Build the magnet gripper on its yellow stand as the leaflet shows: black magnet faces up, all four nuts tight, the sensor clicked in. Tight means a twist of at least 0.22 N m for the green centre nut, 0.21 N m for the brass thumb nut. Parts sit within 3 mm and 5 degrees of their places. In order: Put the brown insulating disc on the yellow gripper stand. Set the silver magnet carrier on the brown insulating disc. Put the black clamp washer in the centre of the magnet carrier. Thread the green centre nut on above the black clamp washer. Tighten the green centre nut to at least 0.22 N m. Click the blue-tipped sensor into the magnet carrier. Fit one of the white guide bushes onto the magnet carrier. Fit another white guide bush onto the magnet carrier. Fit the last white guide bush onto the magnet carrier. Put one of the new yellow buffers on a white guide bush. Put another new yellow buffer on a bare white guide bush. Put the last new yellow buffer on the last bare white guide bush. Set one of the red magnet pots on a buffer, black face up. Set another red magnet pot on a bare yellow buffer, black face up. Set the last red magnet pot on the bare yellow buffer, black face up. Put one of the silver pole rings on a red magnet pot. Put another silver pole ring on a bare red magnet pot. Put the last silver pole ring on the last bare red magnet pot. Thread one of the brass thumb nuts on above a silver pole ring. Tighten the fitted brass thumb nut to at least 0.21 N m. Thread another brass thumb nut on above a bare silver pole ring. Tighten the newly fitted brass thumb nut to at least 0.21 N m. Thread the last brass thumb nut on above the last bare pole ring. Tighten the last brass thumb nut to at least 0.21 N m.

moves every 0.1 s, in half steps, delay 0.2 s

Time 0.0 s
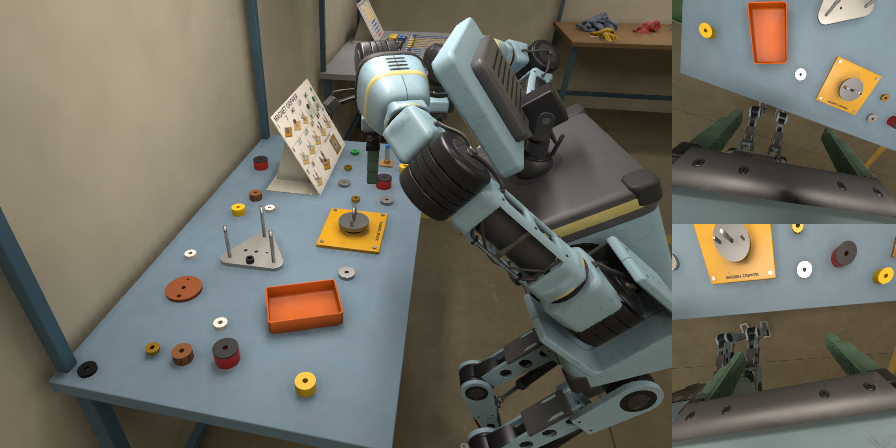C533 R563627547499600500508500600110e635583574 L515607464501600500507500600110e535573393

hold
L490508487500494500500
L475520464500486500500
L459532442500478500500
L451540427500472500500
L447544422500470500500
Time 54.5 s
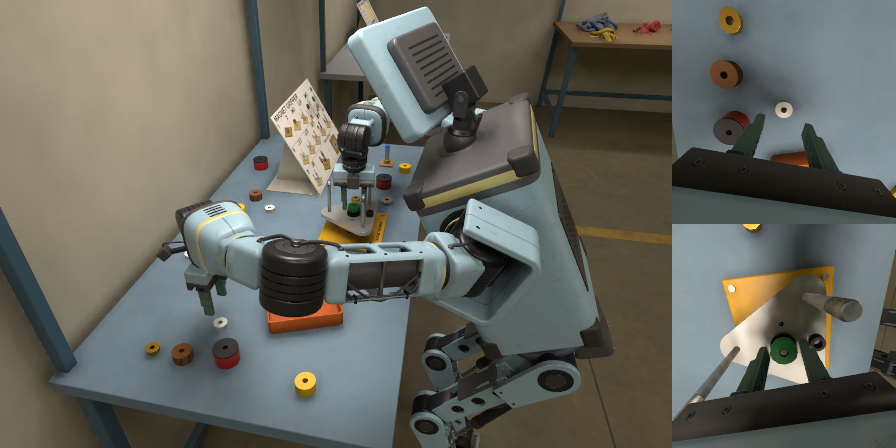C533 R508670530500600500600500496042e546618597 L430674436500600500521500598053e480606379

R500500500500388500500
R500500500500388500500
R499500502500390500500
R500500500500390500500e498506499
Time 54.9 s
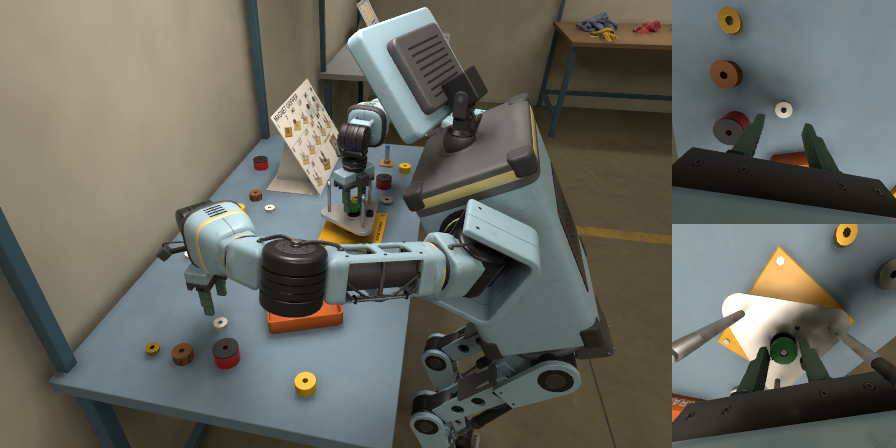C533 R508670530500600500563500578042e545620597 L430674436500600500521500598053e481607379

R500500500500388500500
R500500500500388500500
R500500500498388499500e500504500
R500500500498388499500
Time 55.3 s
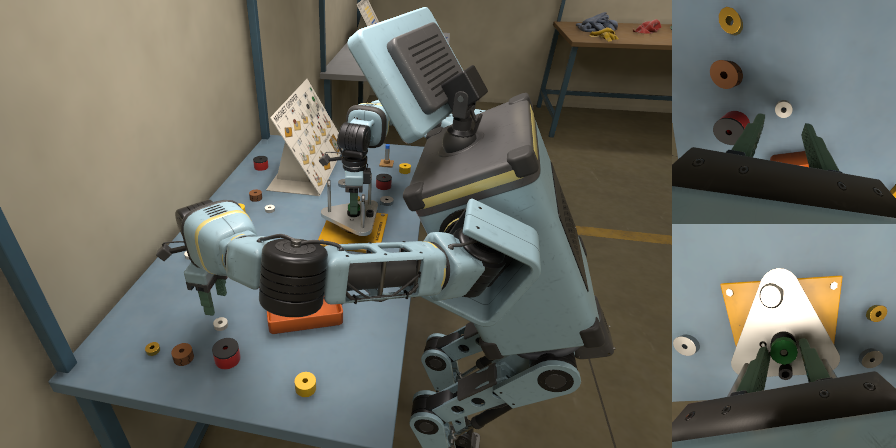C533 R508670530499600500485500599042e545622597 L430674436500600500521500598053e481607379

R500500500500388500500
R500500500500388500500e497504497
R500500500500390500500
R500500500499390502500
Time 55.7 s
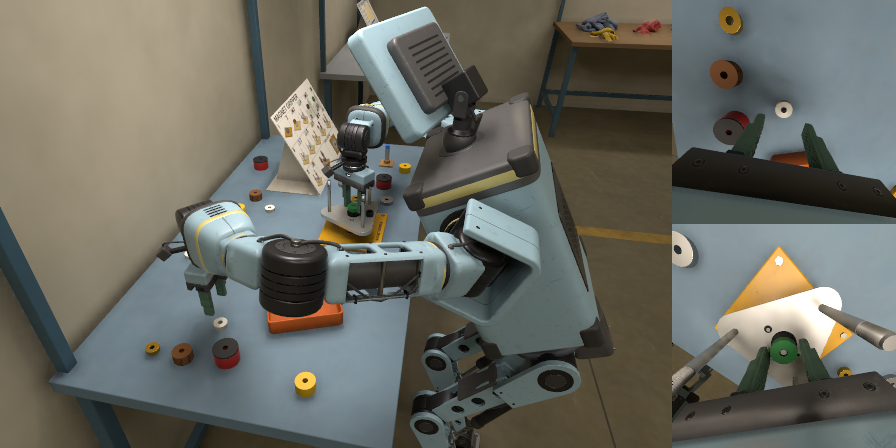C533 R508670530500600500422500563042e545623597 L430674436500600500521500598053e480607379

R500500500499388502500e502504501
R500500500500388500500
R500500500500388500500
R500500500500390500500e498504499
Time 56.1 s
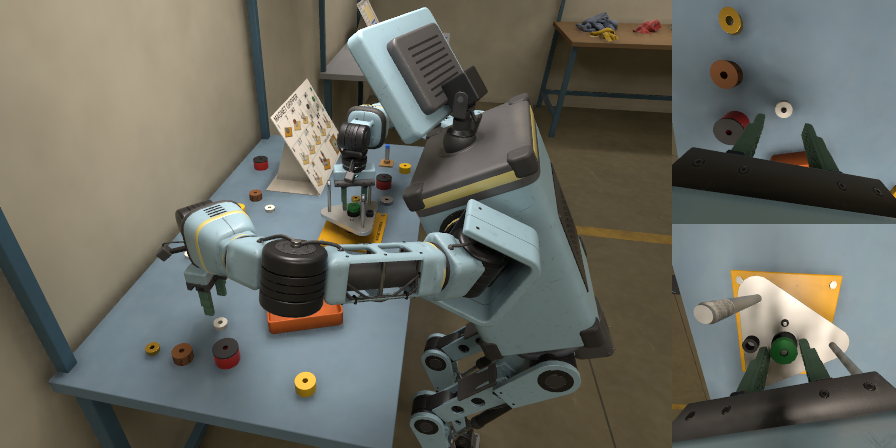C533 R508670530500600499403500474042e545624597 L430674436500600500521500598053e481607379

R500500500499390502500
R500500500499388502500
R500500500500388500500e498502499
R500500500500390500500
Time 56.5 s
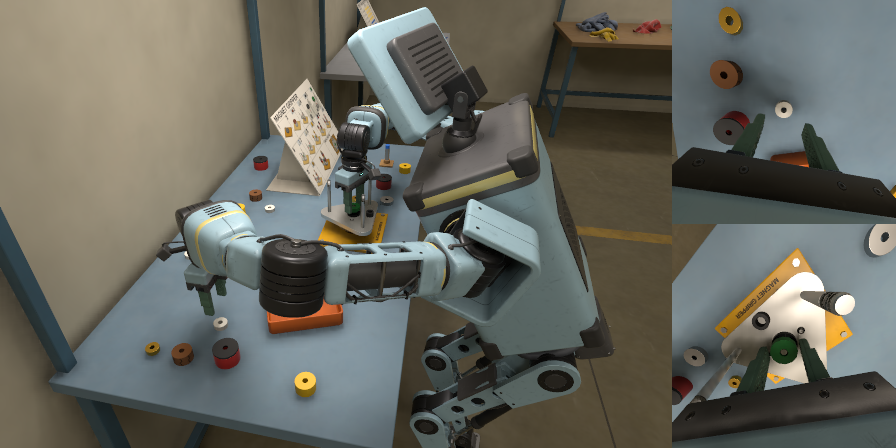C533 R508670530500600499454499411042e545626597 L430674436500600500521500598053e481607379

R498500499500390500500
R500500500499396502481
R500500500499434502500e503498503
R500500500500476500500
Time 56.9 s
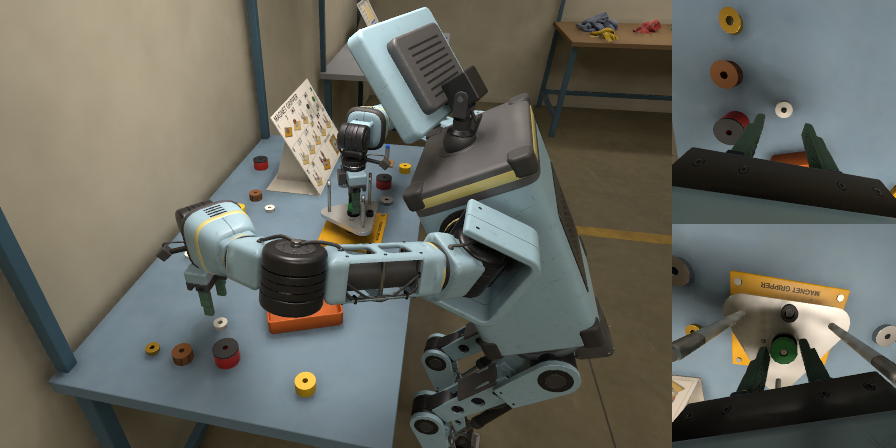C533 R508670530500600500534500406042e545627597 L430674436500600500521500598053e481607379

hold
hold
hold
hold
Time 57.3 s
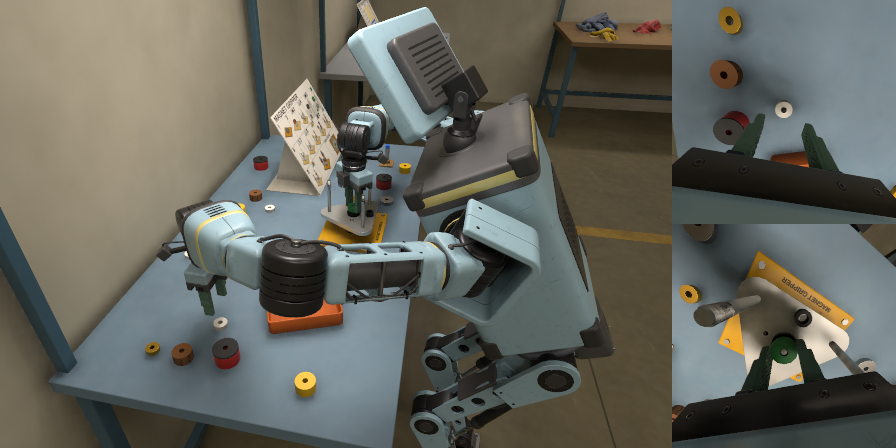C533 R508670530500600500552500415034e545626597 L430674436500600500521500598053e481607379

R500500500500546500500
R500500500500594500500
R500500500500610500500
R500500500500610500500e502494501
R500500500501612498500
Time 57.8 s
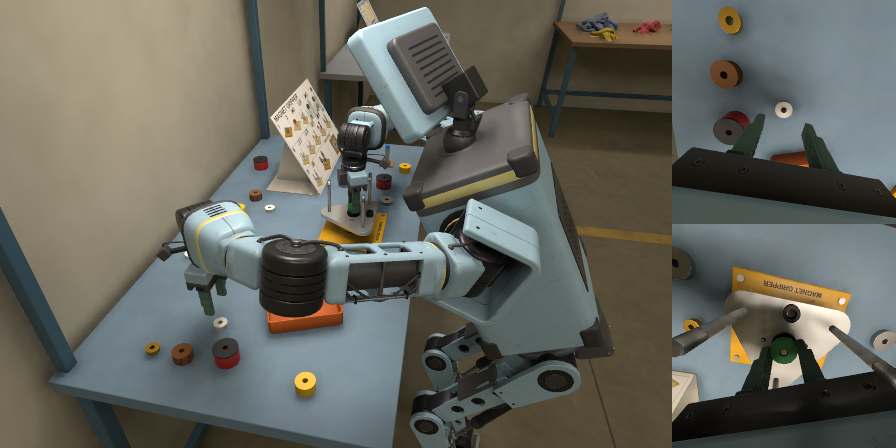C533 R508670530500600499500499400034e545626597 L430674436500600500521500598053e480607379

R500500500501612498500e498490499
R500500500501612498500
R500500500501612498500
R500500500501612498500e498494499
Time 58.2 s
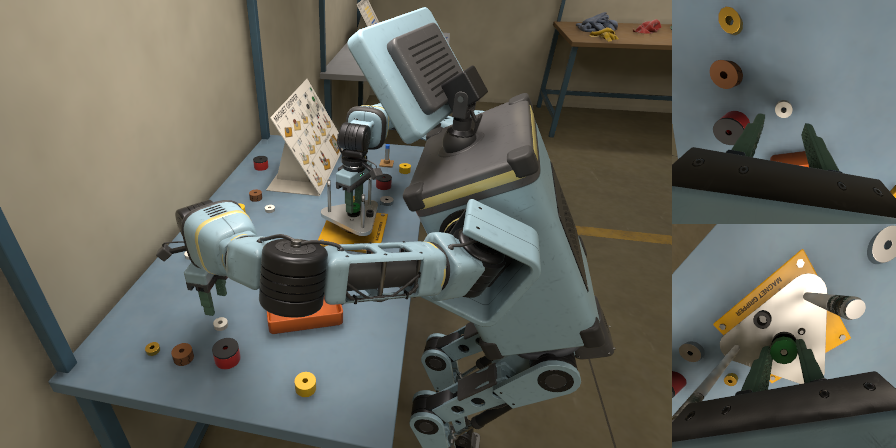C533 R508670530499600499433499425034e545625597 L430674436500600500521500598053e480607379

R500500500501610498500
R500500500501612498500
R500500500501612498500e498492499
R500500500498612499500
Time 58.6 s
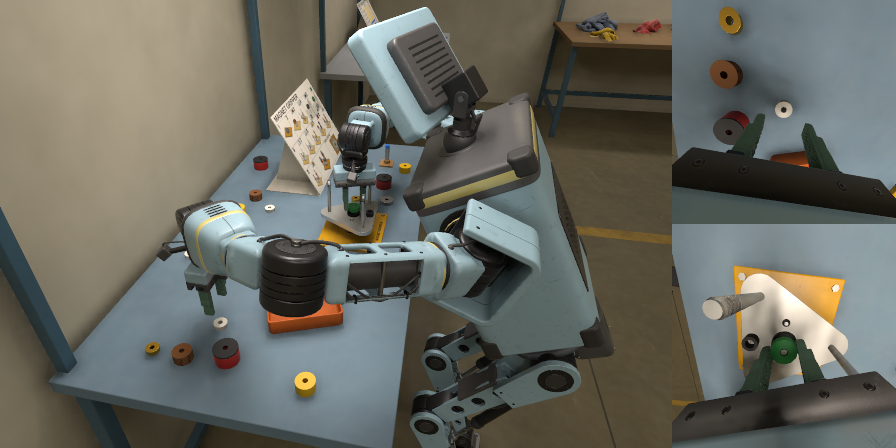C533 R508671530499600500401499510034e545624597 L430674436500600500521500598053e481607379

R500500500498612499500
R500500500500612497500e500490500
R500500500498612499500
R500500500498612499500
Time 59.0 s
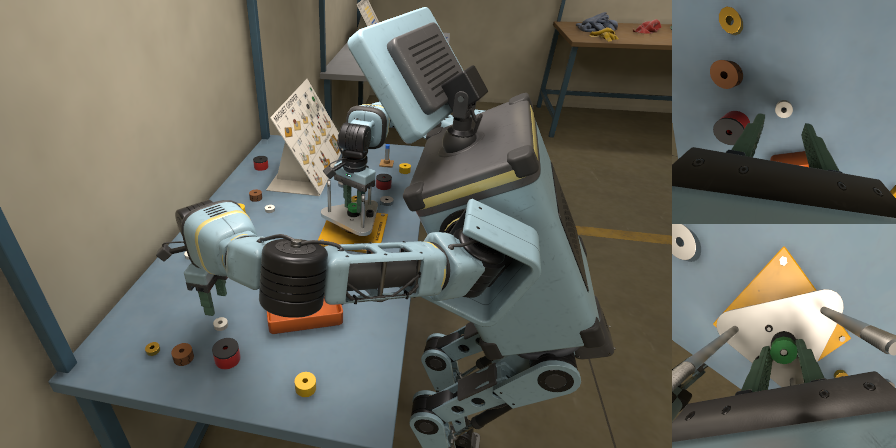C533 R508671530499600500433500574034e545623597 L430674436500600500521500598053e481607379

R500500500498612499500
R500500500500610500500e503488503
R500500500500612500500
R500500500500612500500
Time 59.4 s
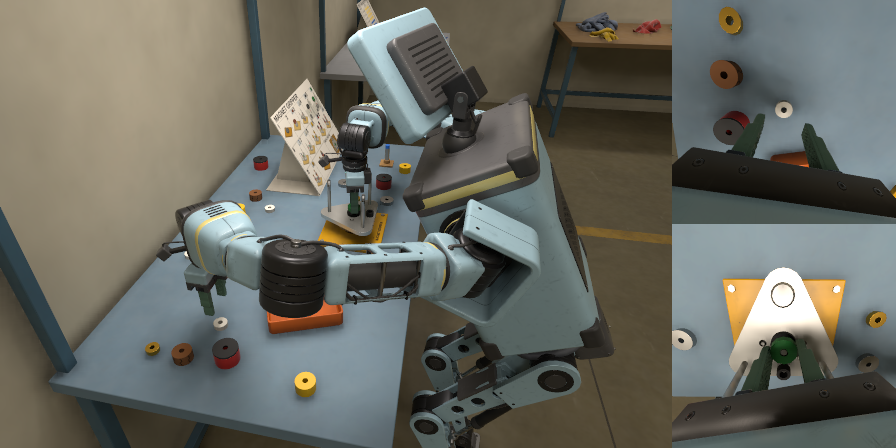C533 R508671530500600500510500600034e545622597 L430674436500600500521500598053e481607379

R500500500500612500500
R500500500500612500500e503490503
R499500502500612500500
R499500502500612500500
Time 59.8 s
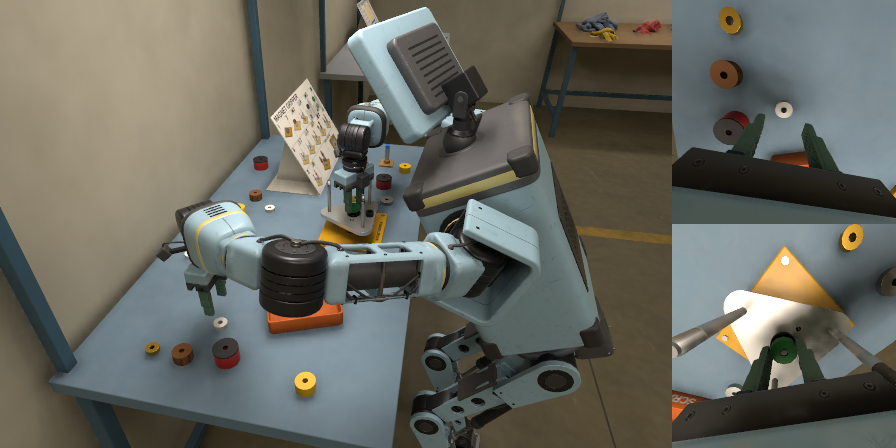C533 R508671530500600500581500559034e545620597 L429674436500600500521500598053e480607379

R499500502500604500510
R500500500500566500508
hold
R500500500
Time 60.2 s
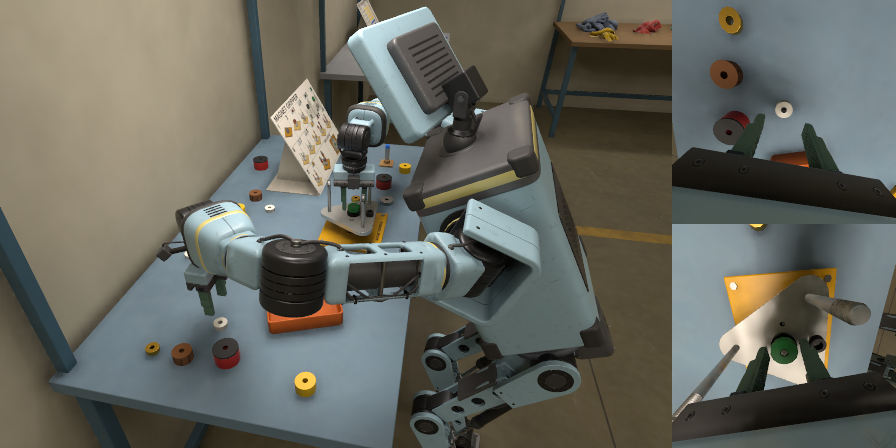C533 R508671530500600500599500483043e546619597 L429674436500600500521500598053e480607380

R500500500500492500500
R500500500500454500500e500496500
R500500500500412500500
R500500500500392500500
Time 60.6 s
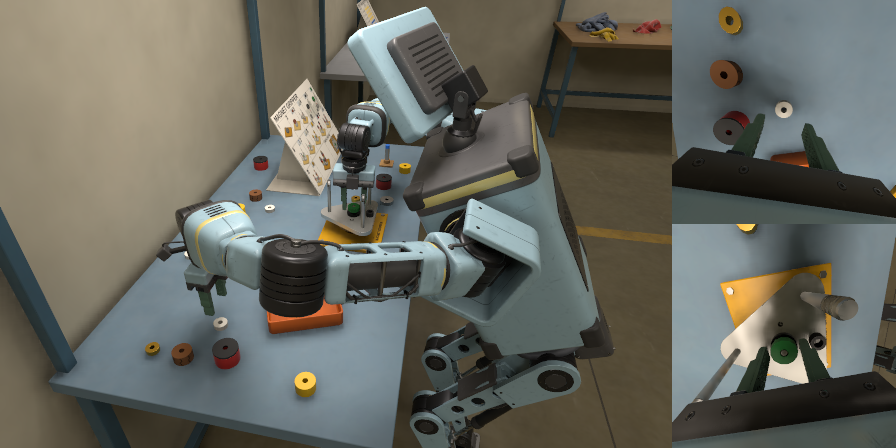C533 R508671530500600500599500488042e546619597 L430674436500600500521500598053e480607380

R500500500500388500500e498504499
R500500500500388500500
R500500500500390500500
R500502500500390500500
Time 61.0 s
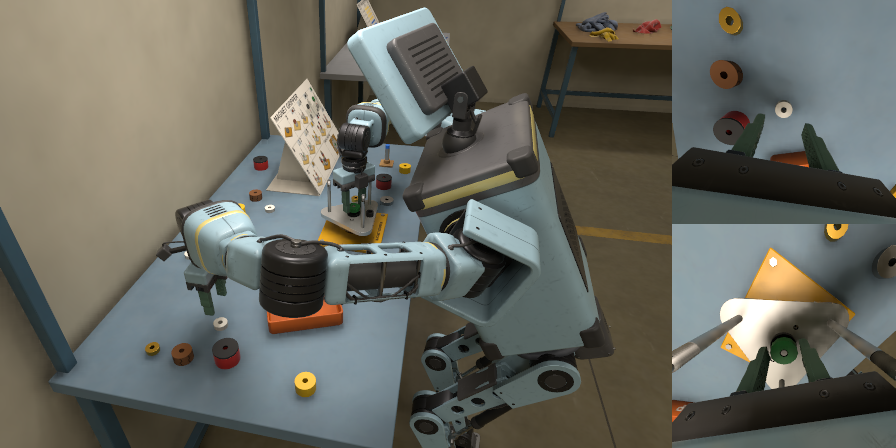C533 R508671530500600500577500563042e545619597 L430674436500600500521500598053e481607379

R500500500500390500500e498506499
R500500500500388500500
R500500500500388500500e500502500
R500502500500388500500
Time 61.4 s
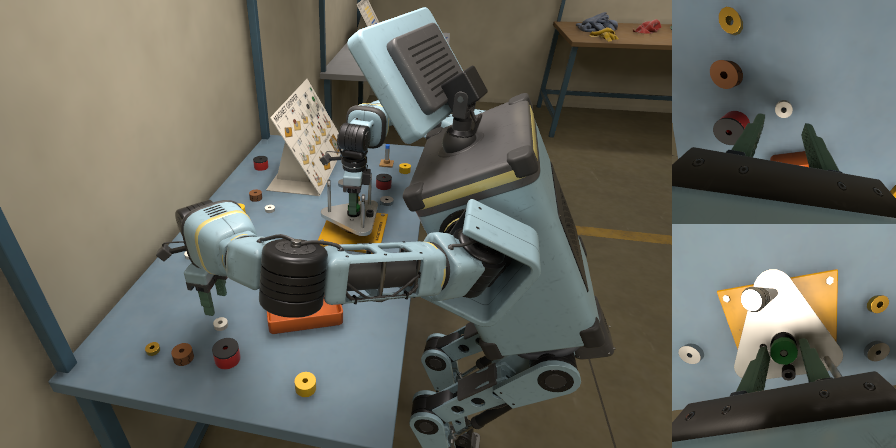C533 R508671530499600500495500600042e545621597 L430674436500600500521500598053e481607379

R500500500500390500500
R500500500500390500500e498504499
R500500500500390500500
R500500500500388500500
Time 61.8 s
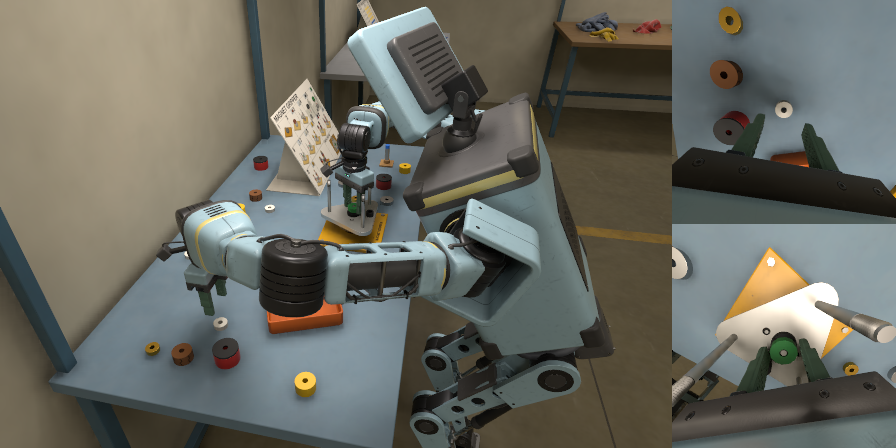C533 R508671530500600500423500564042e545623597 L429675436500600500521500598053e480607380

R500500500500388500500e498506499
R500500500500388500500
R500500500500388500500e500500500
R500500500500388500500
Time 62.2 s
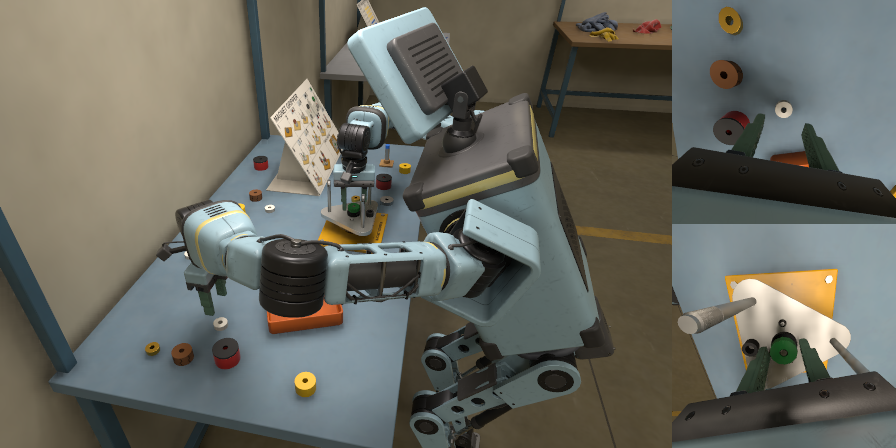C533 R508671530500600500400500495042e545624597 L430674436500600500521500598053e481607379

R500500500500390500500
R500500500500390500500
R500500500499390502500e502504501
R500500500499388502500
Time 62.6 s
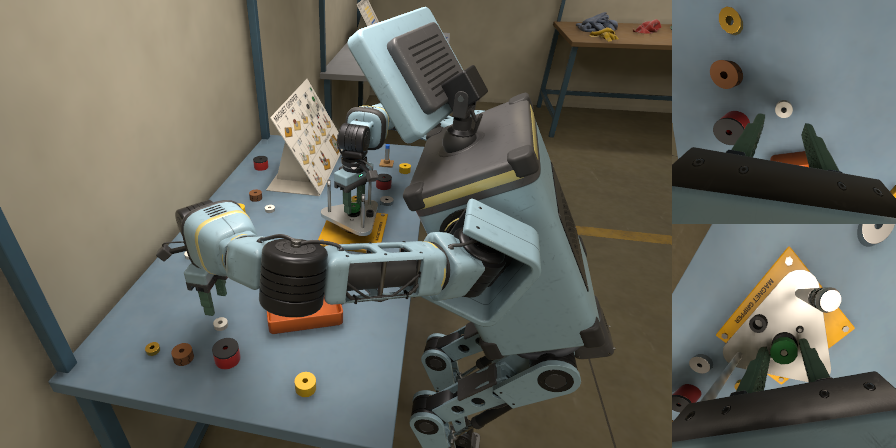C533 R508671530500600500445500417042e545625597 L430674436500600500521500598053e481607379

R500500500500388500500
R500500500500390500500e500502500
R500500500500396500481
R500500500500434500500
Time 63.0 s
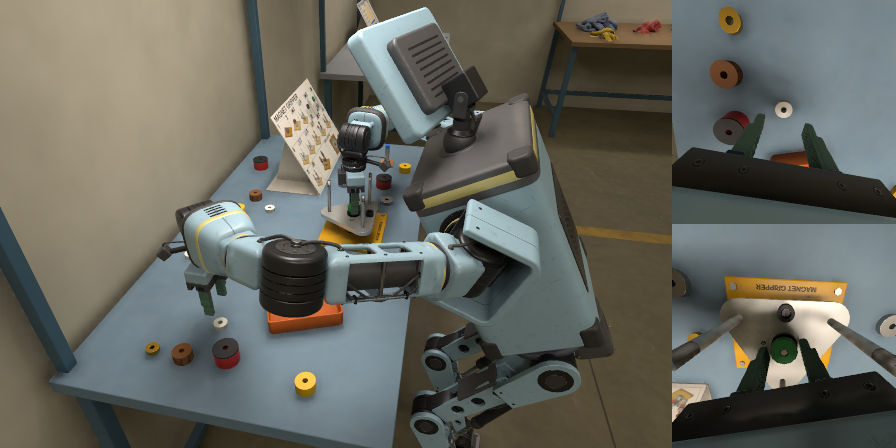C533 R508671530500600500525500403042e545626597 L430674436500600500521500598053e481607379

hold
hold
hold
R500500500500500500500
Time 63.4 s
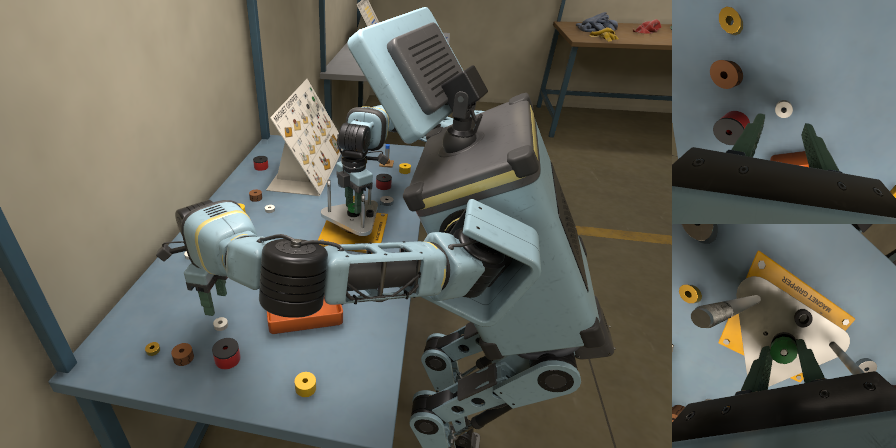C533 R508671530500600500552500415035e545626597 L430674436500600500521500598053e481607379

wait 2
R500500500500546500500
R500500500500592500500e502492501
R500500500500610500500
R500500500500612500500
R500500500500612500500
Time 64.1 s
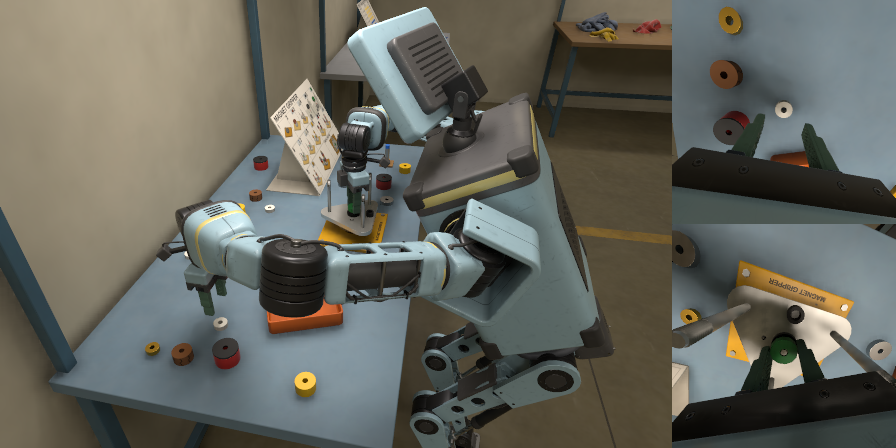C533 R508671530499600500511500401035e545625597 L430674436500600500521500598053e481606379

R500500500500610500500e500492500
R500500500500610500500
R500500500500612500500
R500500500500612500500e502494501
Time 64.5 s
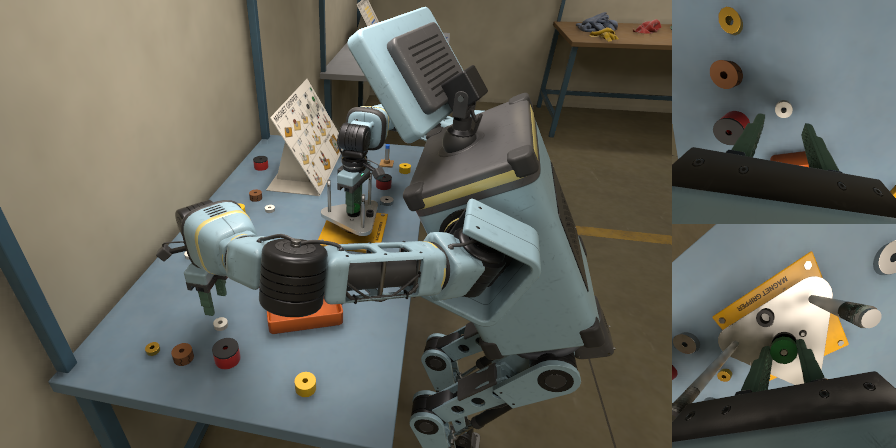C533 R508671530499600500442499419035e545625597 L429674436500600500521500598053e480607380

R500500500500612500500
R500500500500612500500
R500500500500610500500e502490501
R500500500500612500500
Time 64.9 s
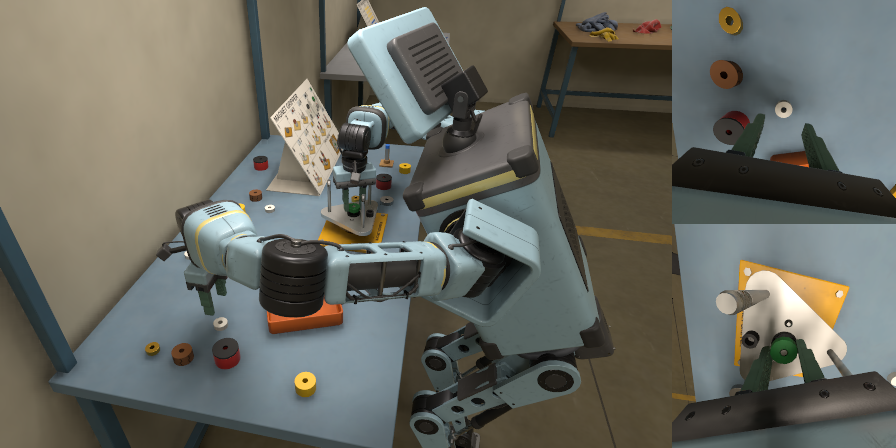C533 R508671530499600500401499489035e545624597 L430674436500600500521500598053e481607379

R500500500498612499500
R500500500500612500500
R500500500500612500500e502492501
R500500500498612499500
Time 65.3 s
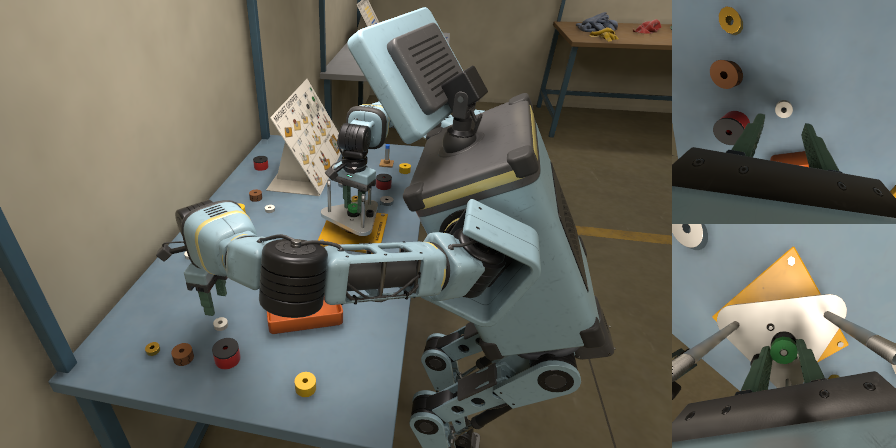C533 R508671530499600500433500574035e545623597 L430674436500600500521500598053e481607379

R500502500498612499500
R500500500500610500500e502492501
R500500500500612500500
R500502500500612500500
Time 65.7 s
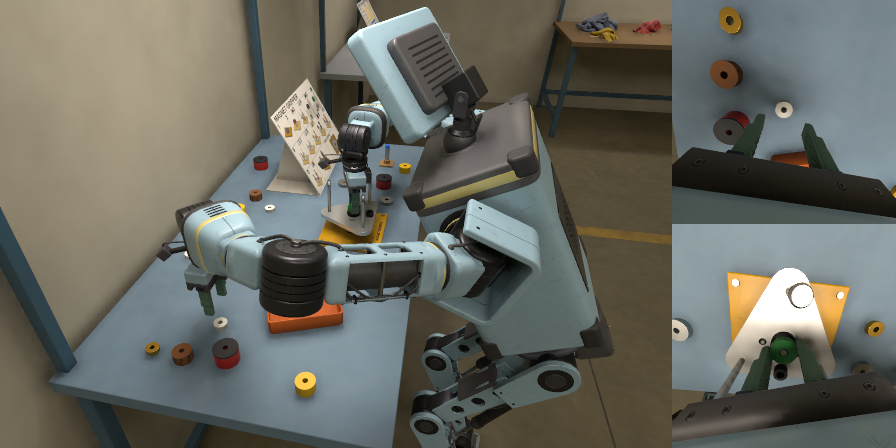C533 R508671530499600500499500600035e545622597 L430674436500600500521500598053e481607379

R499502502500610500500e503492503
R499502502500610500500
R499502502500612500500
R499502502500612500500e503490503
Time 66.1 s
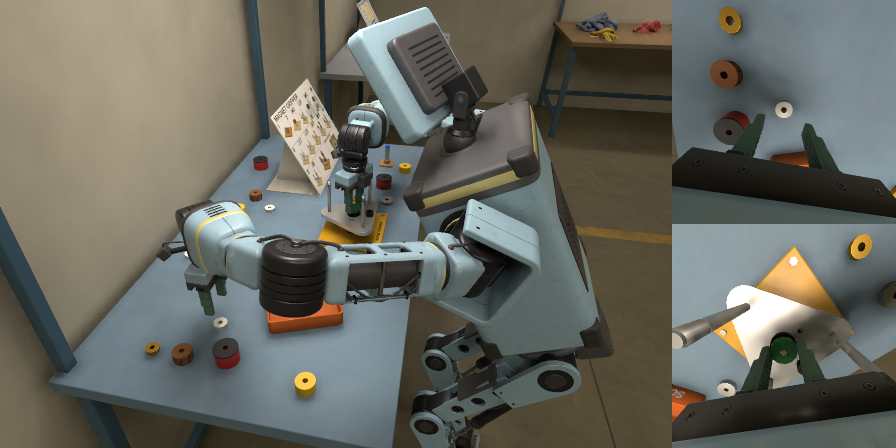C533 R508671530500600500573500568035e545620597 L430674436500600500521500598053e481607379

R499502502500606500510
R499500502500564500508
R500500500500522500500
hold
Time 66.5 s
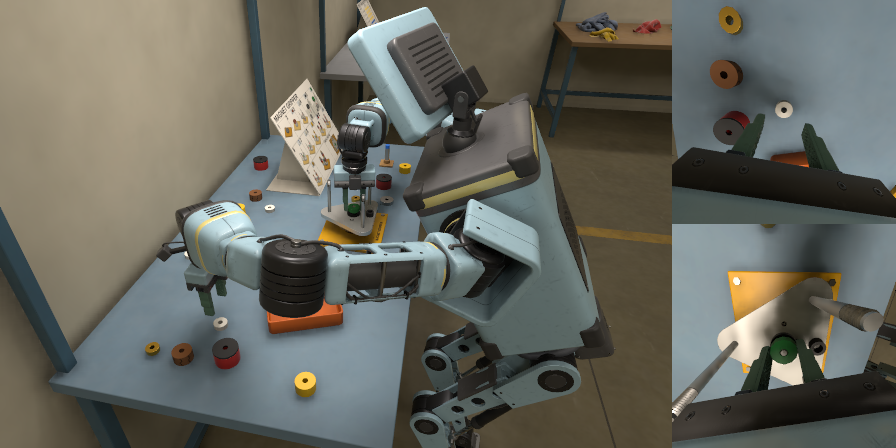C533 R508671530500600500599500486044e546618597 L430674436500600500521500598053e480607379

R500500500500492500500
R500500500500454500500
R500500500500412500500
R500500500500392500500
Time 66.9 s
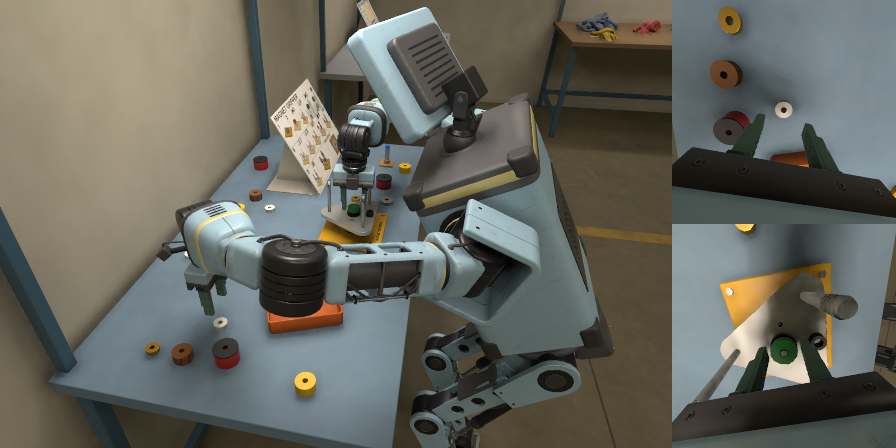C533 R508671530500600500599500489043e546619597 L430674436500600500521500598053e481607379

R500500500500390500500e498504499
R500500500500388500500
R500500500500388500500
R500500500498388499500e500504500
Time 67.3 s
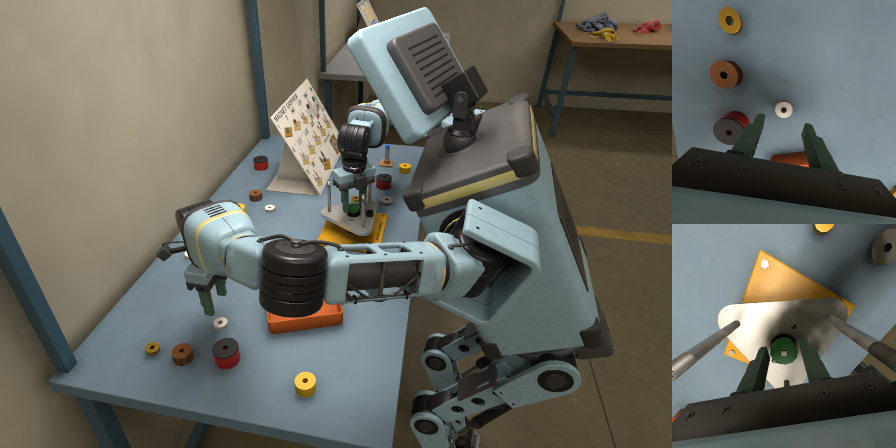C533 R508671530500600500578500563043e545620597 L430674436500600500521500598053e480607379

R500500500498388499500
R500500500500388500500
R500502500500390500500e498502499
R500500500500390500500
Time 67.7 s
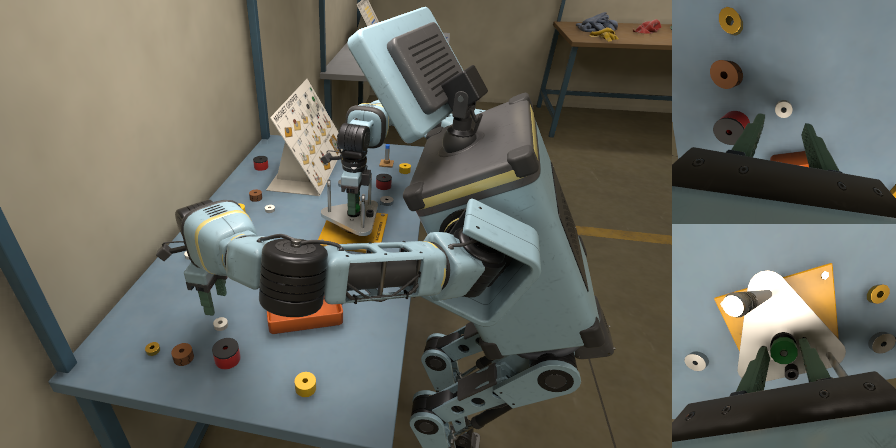C533 R508671530500600499505501600043e545622597 L430674436500600500521500598053e481607379

R500500500499388502500
R500500500500388500500
R500500500500390500500
R500500500500388500500e498500499
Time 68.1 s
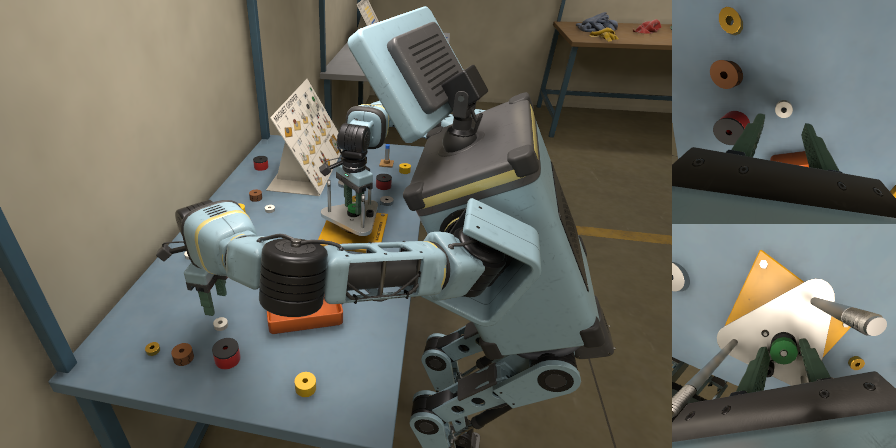C533 R508671530500600499437500578043e545623597 L430674436500600500521500598053e480606380

R500500500500388500500
R500500500499390502500
R500500500499390502500
R500500500500388500500e498500499
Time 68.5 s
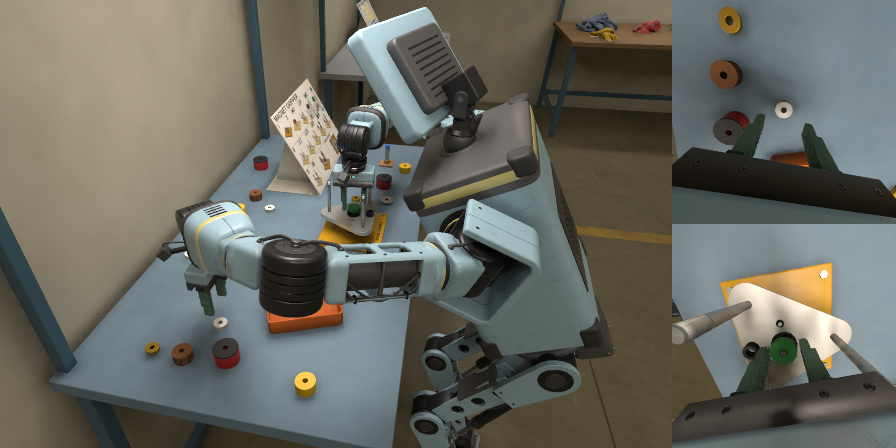C533 R508671530500600500400500505043e545624597 L430675436500600500521500598053e480607380

R500500500500388500500
R500500500500388500500
R500500500499390502500
R500500500499390502500e502502501
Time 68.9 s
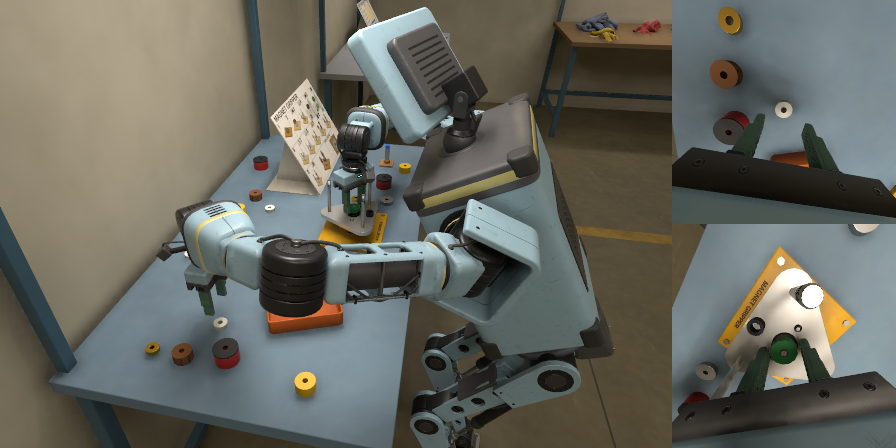C533 R508671530500600500437500422043e545625597 L430674436500600500521500598053e481607379

R500500500500390500500
R500500500500388500500
R500500500500396500481e500502500
R500500500500434500500
